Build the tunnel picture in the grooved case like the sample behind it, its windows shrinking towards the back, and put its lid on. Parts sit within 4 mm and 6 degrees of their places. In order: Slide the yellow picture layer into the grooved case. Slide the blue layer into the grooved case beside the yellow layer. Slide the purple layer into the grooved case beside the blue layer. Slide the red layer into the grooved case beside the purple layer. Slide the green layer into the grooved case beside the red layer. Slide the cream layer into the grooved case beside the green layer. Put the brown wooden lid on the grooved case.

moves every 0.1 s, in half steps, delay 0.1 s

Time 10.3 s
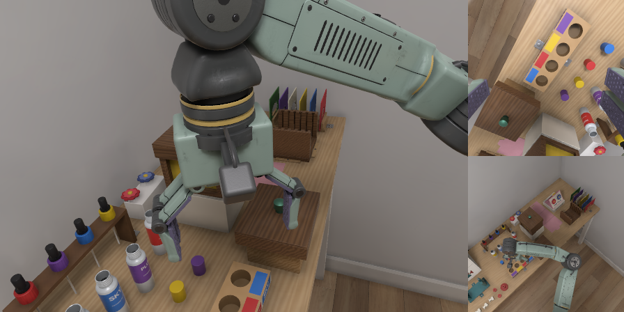C532 R497565313500600500402500482120e573544340

hold
B500499501
B502497503
B504494507
B506490510
B507487514
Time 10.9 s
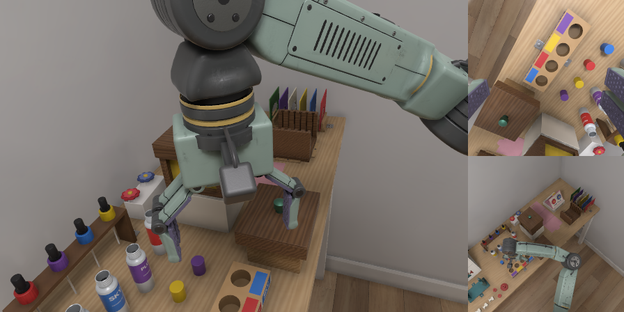C532 R497565313500600500402500480120e573544341

B509484517
B511481520
B513478523
B514476526
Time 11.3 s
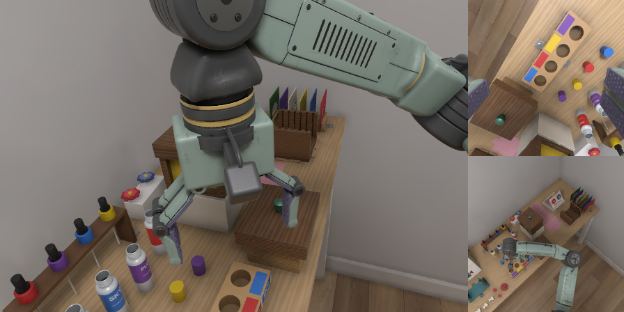C532 R497565313500600500403500475120e571544346

B516473529
B517471532
B519469534
B520467537
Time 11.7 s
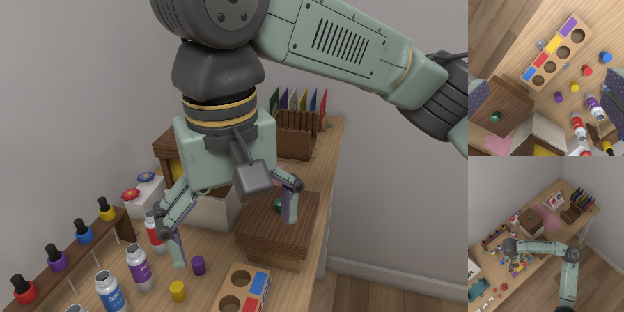C532 R498565313500600500406500466120e568544352

B522464539
B522463540
B523461542
B524460543
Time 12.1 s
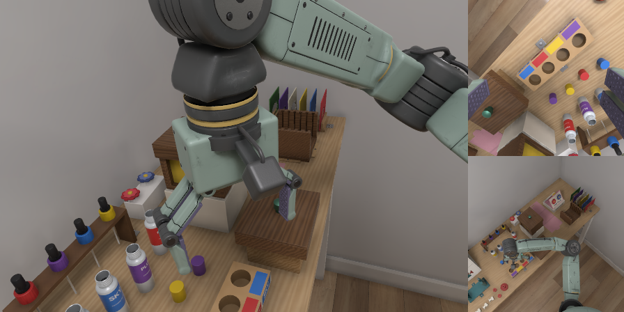C532 R498565313500600500411500455120e563544361

B526459545
B526459546
B526458547
B526457547
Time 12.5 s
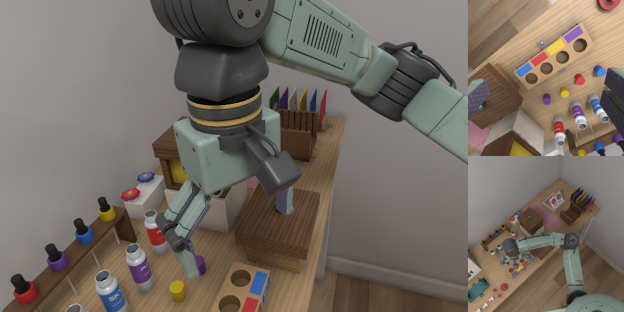C532 R498565313500600500418500443120e556544369

B527456548
B527456548
B526457546
B526457547
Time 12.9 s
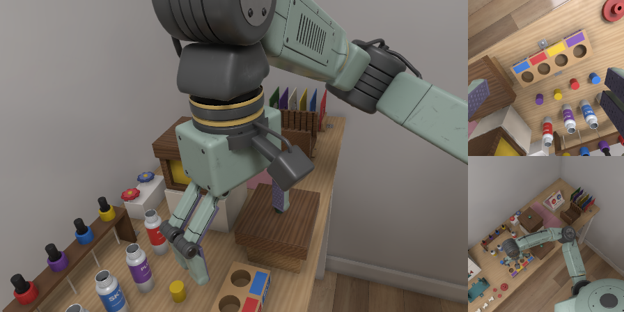C532 R499565313500600500427500432120e548544377

B526458546
B526458545
B525459545
B524461543
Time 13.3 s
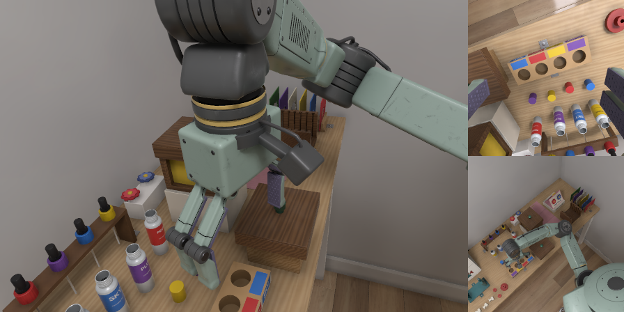C532 R500565313500600500438500422120e539544384

B522463541
B521465539
B521466537
B520467535
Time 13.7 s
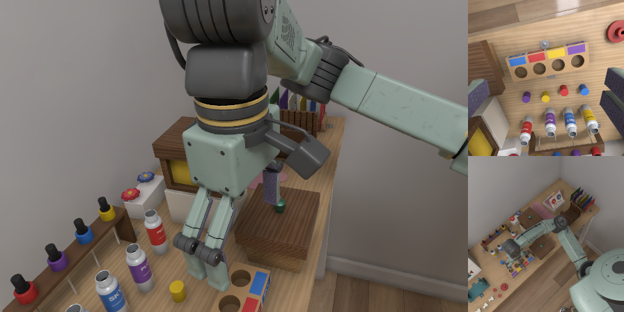C532 R500565313500600500448500415120e530544388

B518469533
B517471531
B515475527
B513478524
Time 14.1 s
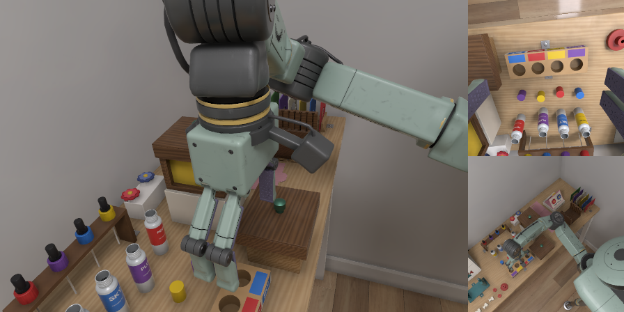C532 R500565313500600500456500410120e523544391

B511481521
B510483519
B508486515
B506489512
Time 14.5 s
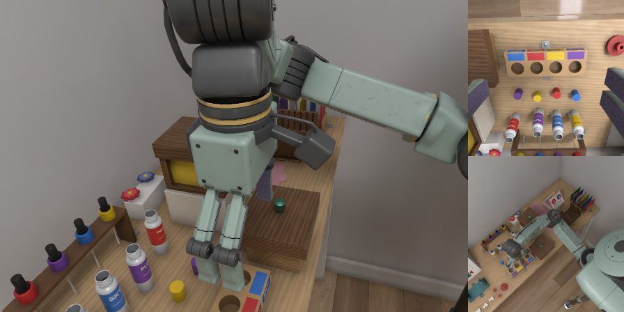C532 R501565313500600500462500407120e519544392

B504492508
B503495505
hold
hold
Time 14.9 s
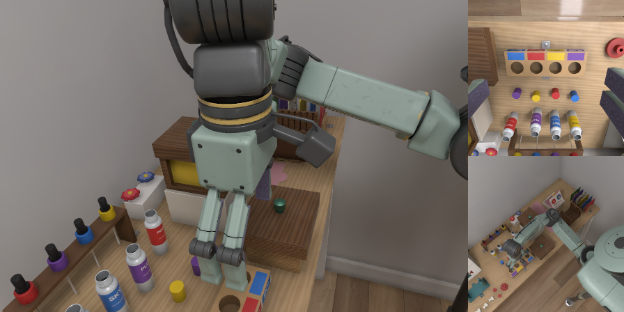C532 R501565313500600500464500407120e518544392

hold
hold
hold
R505502521500506500460e516488526
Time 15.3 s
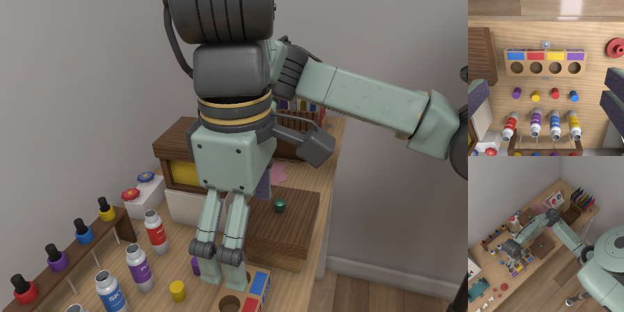C532 R501565313500600500464500407120e518544392

R512504547500512500460e536472557
R518504570498518499460e561456582
R521506585498522499460e582450594
R524508596498524499460e583472593
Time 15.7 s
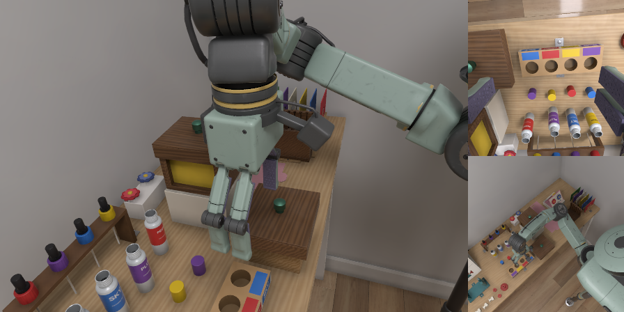C532 R504567328500600499452499412102e531536409

R526506602498526499460
R525508603498526499460e574516579
R525508603501526498466e593494573
R526508602501526498500e598494567
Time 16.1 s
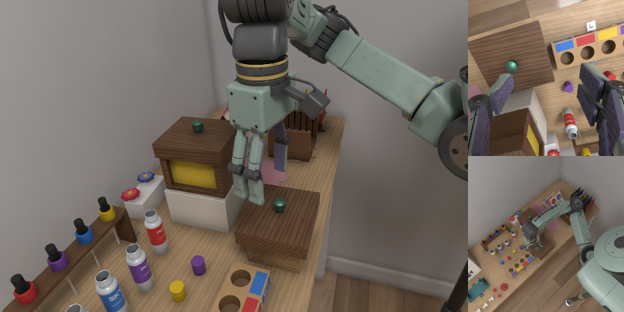C532 R510568350500600498436498423066e550536428

R526508602499526497500e590514561
R525508603499526497500e599508552
R525508603500526500500e611496542
R526508602500526500500e603506536
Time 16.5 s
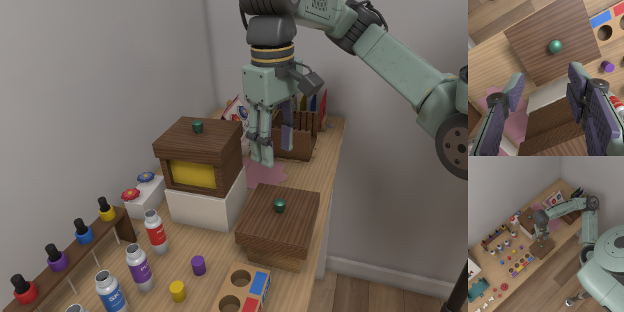C532 R516570373500600497422498437050e572537439

R525508603501526498500e603502527
R524510605501526498500e603494515
R525508603501526498500e593506512
R526508602500526500500e589500503
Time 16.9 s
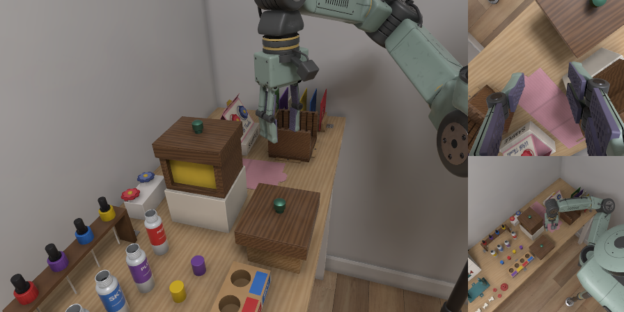C532 R521572395500600497411498454050e594539444

R527508604500528500500e590490495
R526506602501526498500e573498495
R525508603501526498500e558510496
R525510603500526500500e548518498
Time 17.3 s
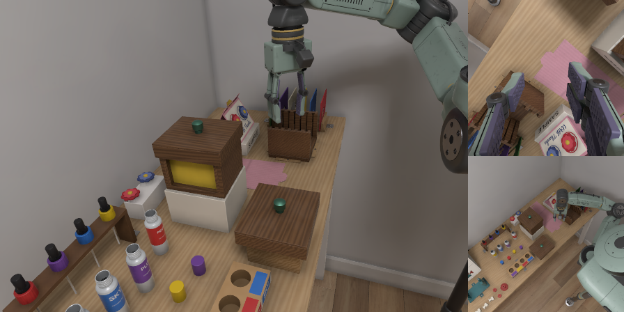C532 R527574418500600496404499473050e611539443

R525510603500526500500e550500490
R526508602500526500500e547482484
R525508603501528498500e536488487
R523508602500526500500e521502495
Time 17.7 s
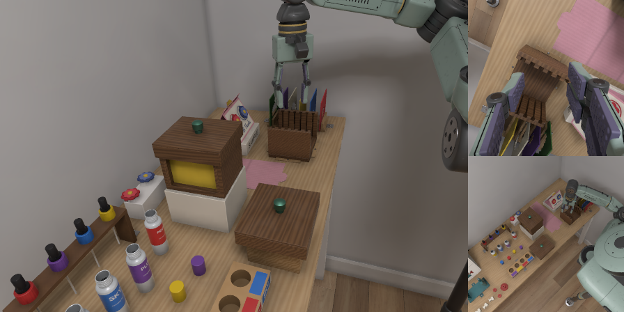C532 R533576441499600495400499494050e621538441

R524510605500526500500e514508498
R525508603501526498500
R525508603501526498500
R524510601500526500500e495508504
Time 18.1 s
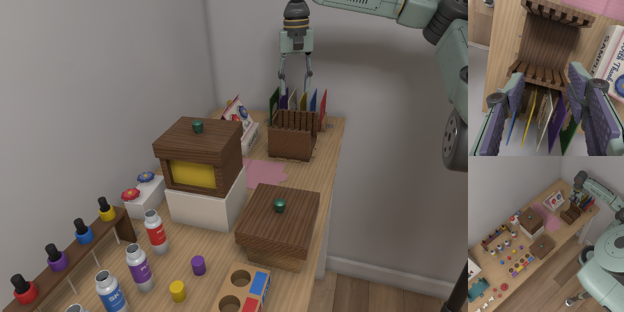C532 R539578464499600494401500514050e622541441

R525510599500526500500e491504504
R523506591503524499500e487502504
R517506579503520499500e481504506
R511504557500514500500e481502506
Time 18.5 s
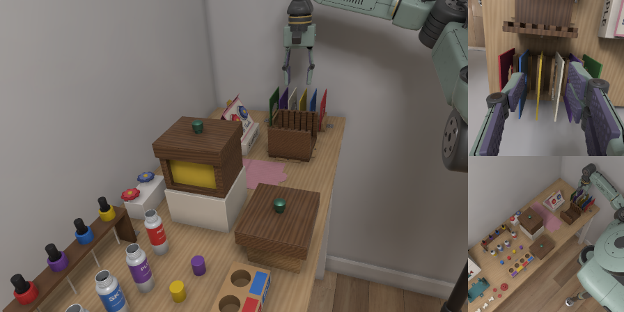C532 R544579484498600494405500531050e620542442

R507504539500510500500
R501502519
hold
hold
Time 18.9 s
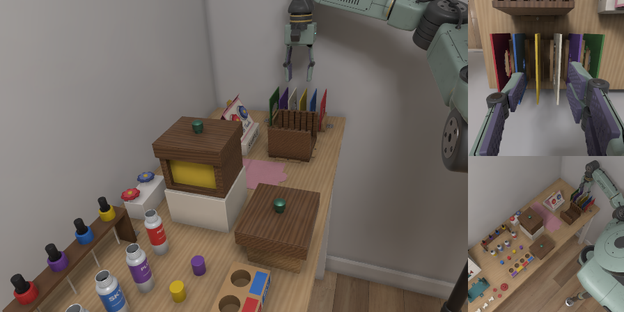C532 R545580490498600494407500536050e618542443

hold
R507516495502502501465
R514532491
R514538490500500500500
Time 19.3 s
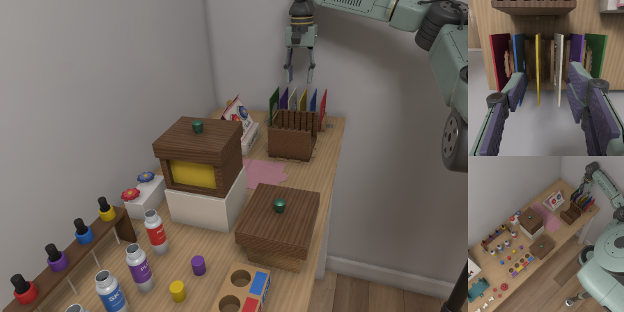C532 R547583489497600495407499536046e621544443

R511536492
R505534496
R503530499
R501528498
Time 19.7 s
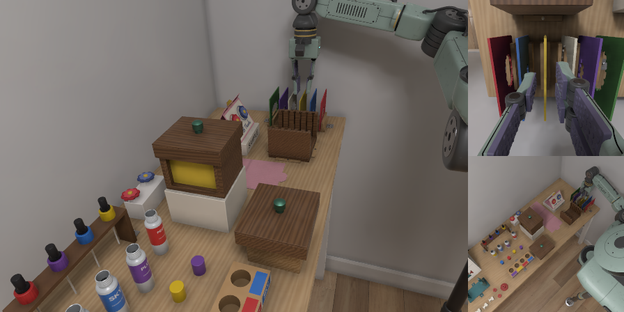C532 R548591488497600494407500536015e624548443

R500524500500500500485e504506500
R500514500
hold
hold
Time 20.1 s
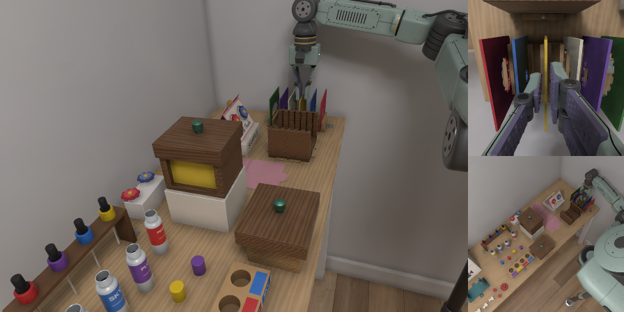C532 R548594487498600494407500536003e625549443

hold
R500478500
R500454500
R500430500
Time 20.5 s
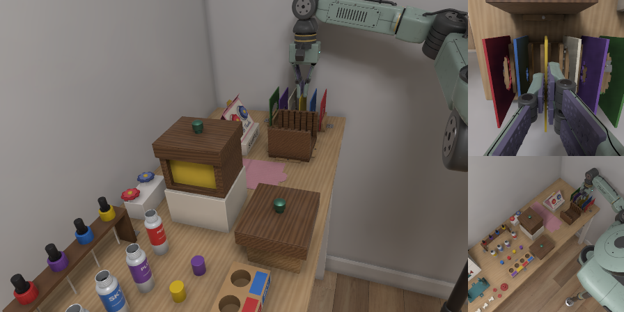C532 R548590488497600494407500536002e624547443

R498414499e481456493
R497402496e476446490
R492404489e474450489
R472432463e478462491
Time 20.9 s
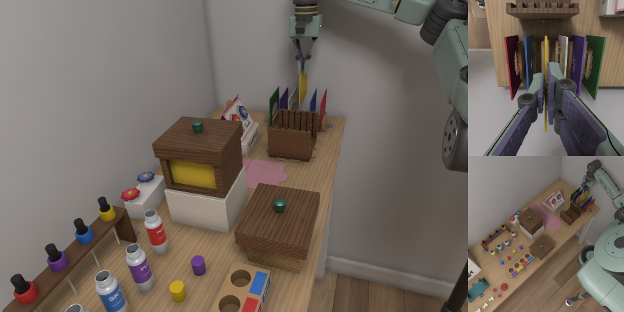C532 R548569486497600494407499536002e619537441

R453462435e483474493
R444484421e486484497
R441496418e482490500
R439502414e479490501
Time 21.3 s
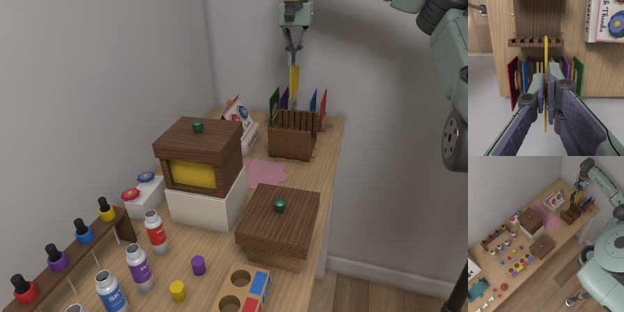C532 R536564470498600495407500536002e616533440

R440504417e475490500
R450514431e478498502
R464526448e486508506
R481532472e495512506
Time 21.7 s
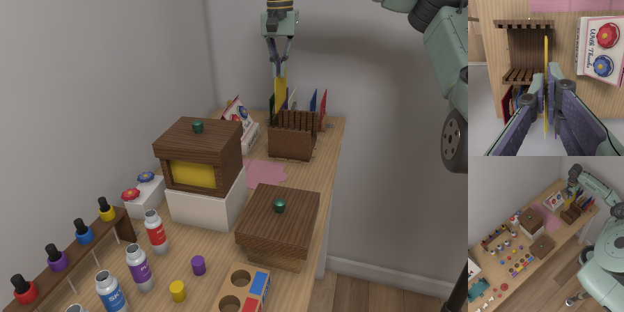C532 R525567455498600495407500536002e611532440

R495530493e502512505
R499518502
R502506501
R502502501
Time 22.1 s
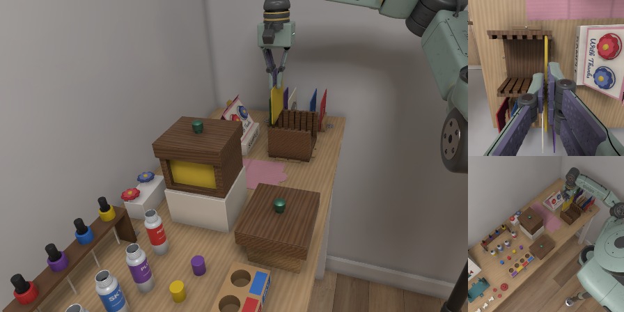C532 R524571454497600494407500536002e612534441

hold
hold
R500506500
R502512501
R502518501
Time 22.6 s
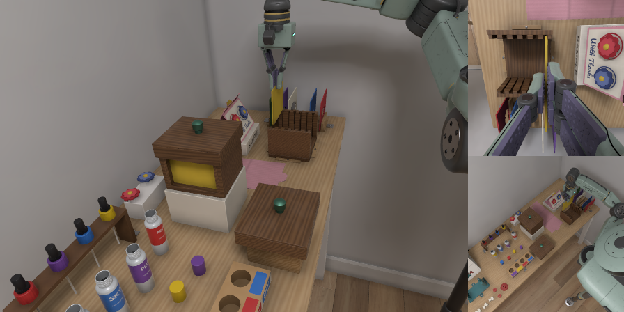C532 R524572454498600494407500536002e612534441

R500526500
R500540500
R500554500
R500562500e508522506
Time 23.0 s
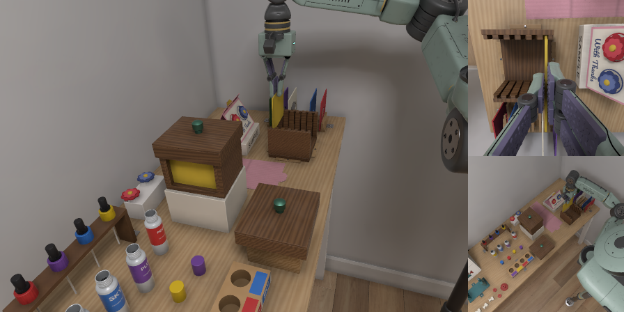C532 R525580454498600494407500536002e613539443

R500562500
R500546500
R500532500
R500520500
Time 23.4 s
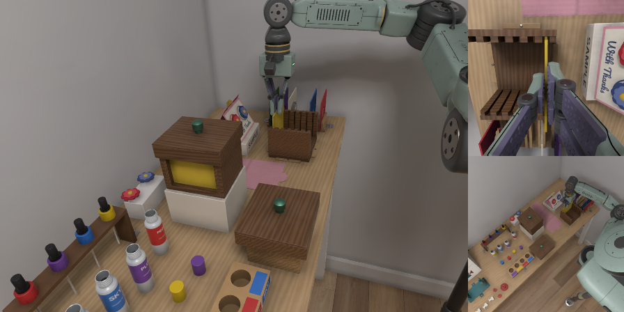C532 R524592454498600494407500536002e615543444

R500510500500500500510
hold
R500500500500500500505
hold
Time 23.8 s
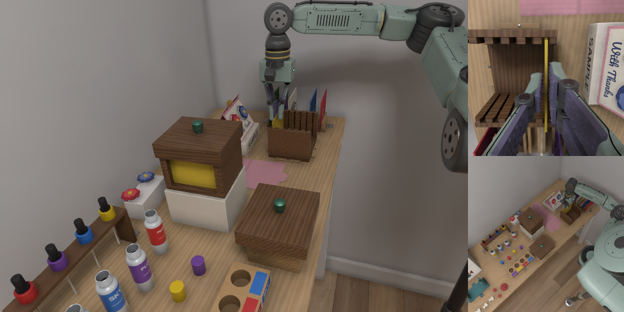C532 R524594454497600494407500536014e615544444

hold
hold
hold
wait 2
R500472500
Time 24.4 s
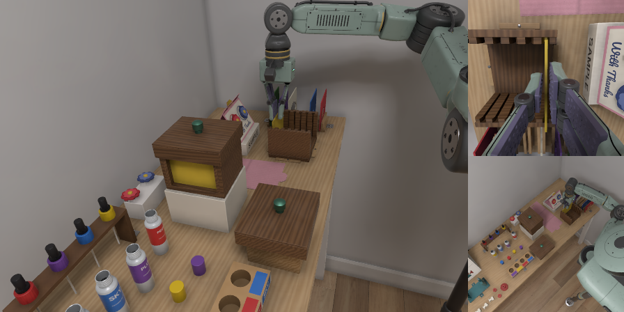C532 R524593454497600494407500536007e615544444

R505446503
R526444525e513472489
R549460548500500500508
R565480565
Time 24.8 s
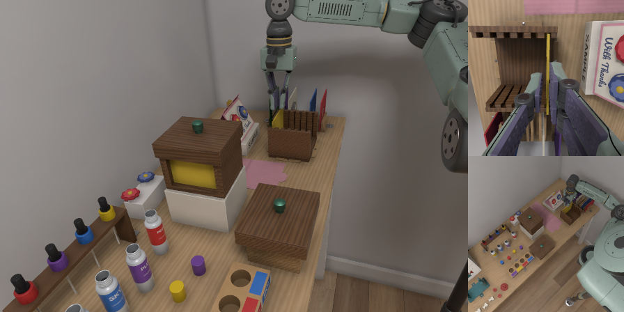C532 R528584458497600495407500536008e618540442

R573498572
R577504576e543510491
R576504575e537506490
R569506567e529508492
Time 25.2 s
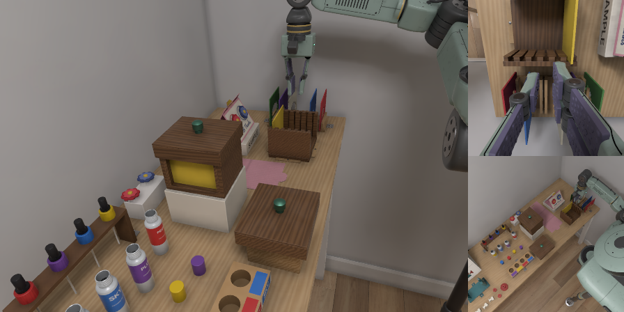C532 R545583474497600494407499536015e627542440

R562510559e522510496
R539518538
R518524518
R504518505
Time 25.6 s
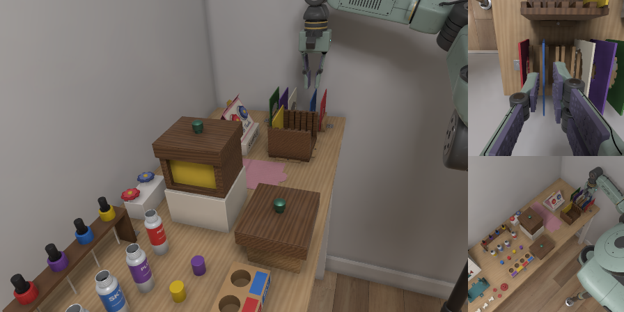C532 R555586484497600494407499536015e631545440

hold
hold
R500516500
R501532503
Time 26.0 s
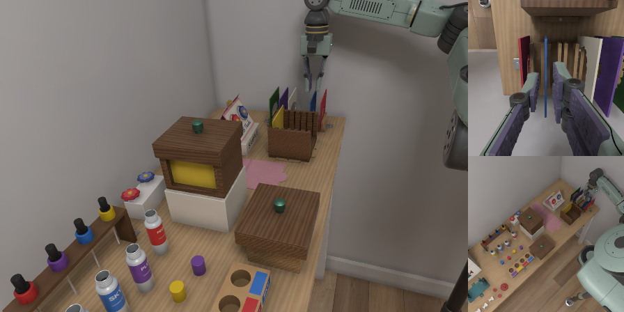C532 R556587484497600495407499536015e631546440

R501534503
R500528500500500500484
R499516497
R500506500
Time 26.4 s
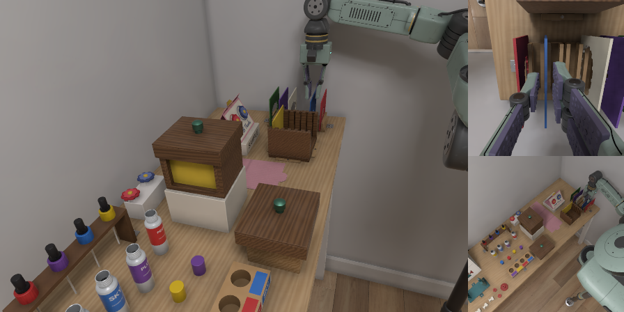C532 R556594485498600495407500536013e632550440

hold
R500500500
hold
hold
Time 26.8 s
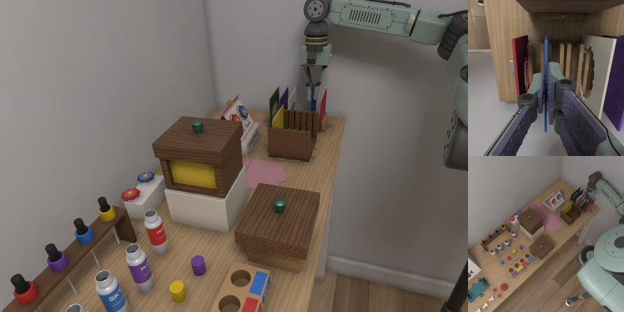C532 R556594485497600495407500536002e632550440

hold
hold
R500478500e495480497
R500454500
R500428500
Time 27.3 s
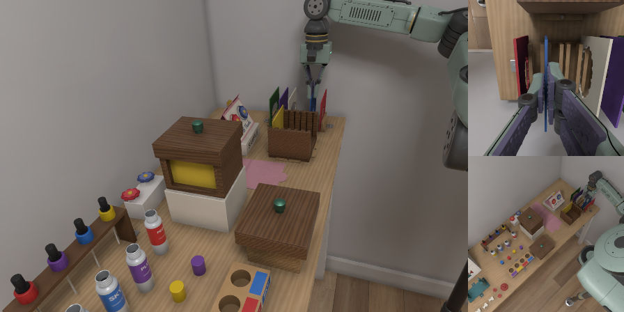C532 R556590485497600495407499536002e632546440

R498412499
R497400496e474450493
R490404488e473448491
R468430463e474458493
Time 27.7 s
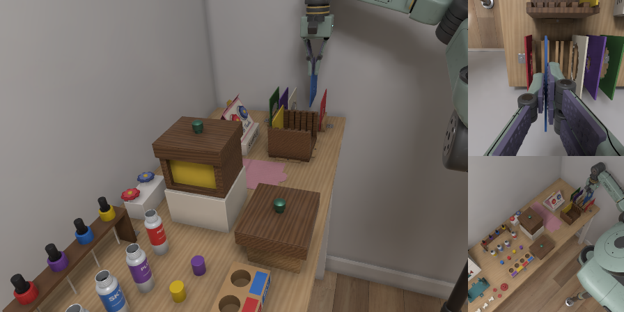C532 R555569484497600495407499536002e627537438

R447464437e479474498
R436488424e479484501
R432498419
R432500417
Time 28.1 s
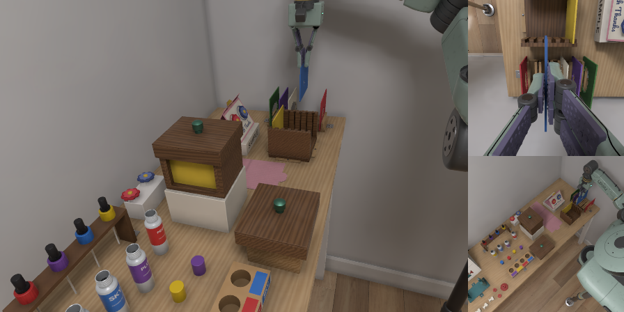C532 R542564468498600495407500536002e622532438

R435502421
R445514433
R458526451
R477532475
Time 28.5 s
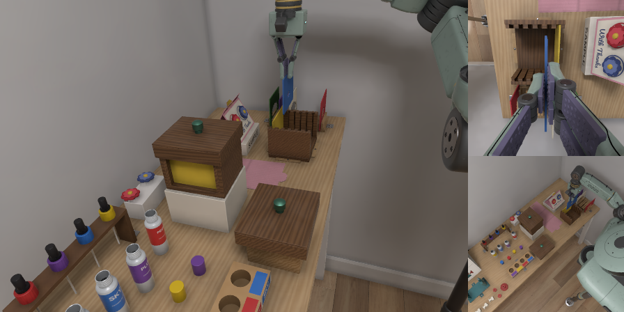C532 R530567453498600495407500536002e616532440

R493532492
R500520500
hold
hold
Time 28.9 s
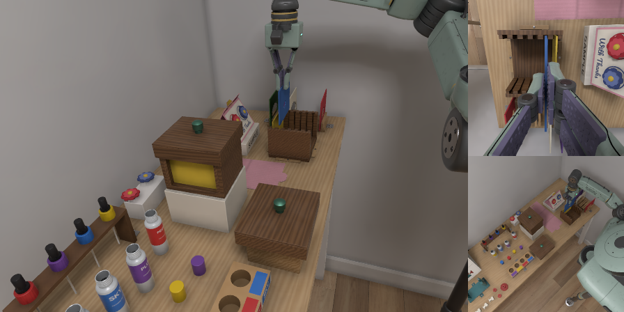C532 R529572452497600495407500536002e616535441

hold
R502506501
R502512501
R500518500
R500526500
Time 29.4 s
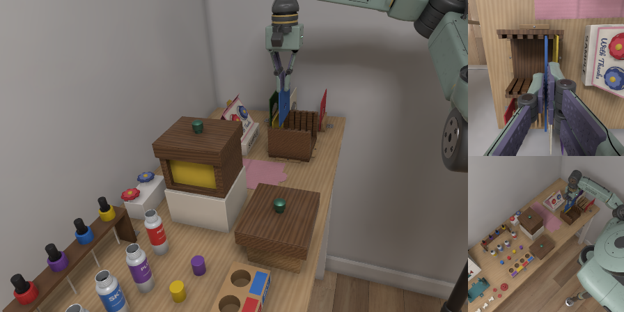C532 R529574452498600495407500536002e617536441

R500540500
R500554500
R500564500e508526506
R500562500e509522505
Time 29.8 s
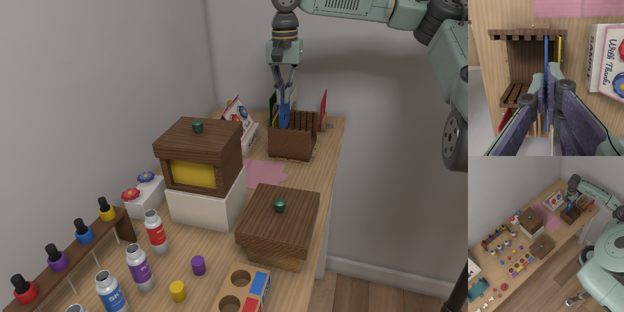C532 R529585452498600495407500536002e618541442

R500548500
R500532500
R500518500
R500508500500500500510
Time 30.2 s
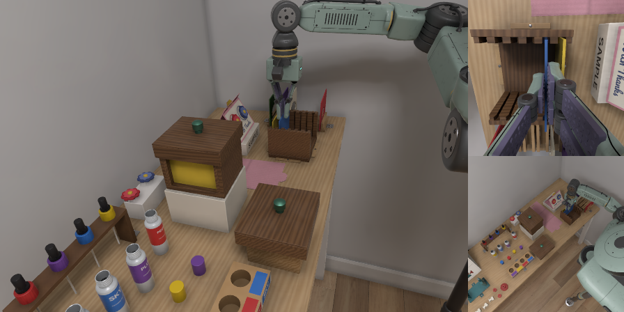C532 R529593452497600495407500536002e619545443

hold
R500500500500500500503
R500500500
hold
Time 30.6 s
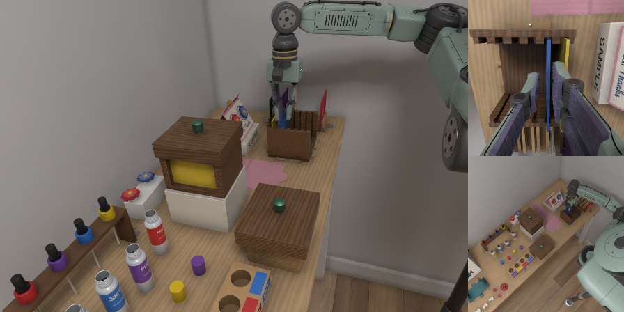C532 R529594452497600495407500536009e619545443

hold
hold
hold
hold
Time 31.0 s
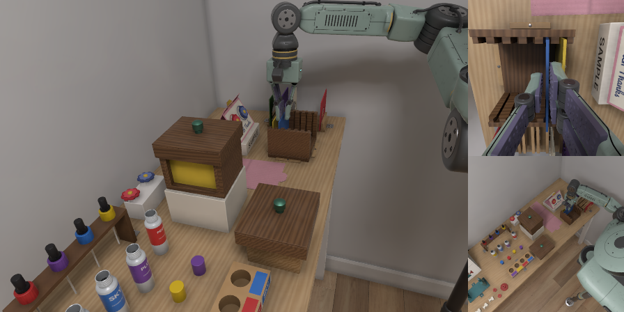C532 R529594452497600495407500536007e619545443

R500474500
R500448504
R502444530
R507458560498500499509e488484498
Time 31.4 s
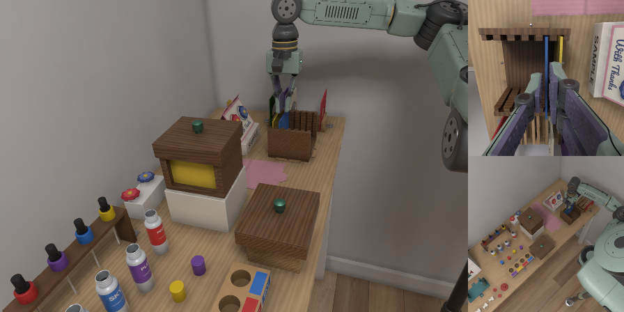C532 R529585455497600495407499536007e618542443

R509480586e483496502
R512496599e481506506
R513504606e474506507
R511506605
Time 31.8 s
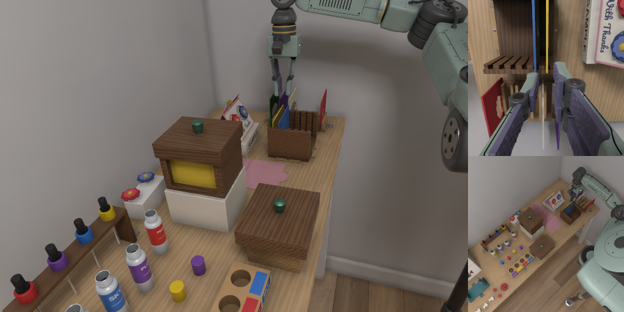C532 R531582476498600493407500536016e613542444

R510508593
R509510582
R505518552
R501524523
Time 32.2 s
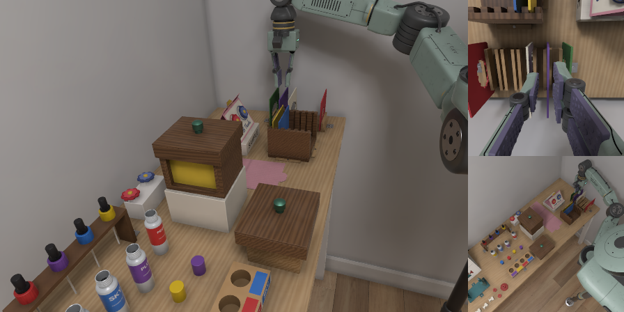C532 R533585492498600493407500536016e606545446

R501518507
hold
hold
hold
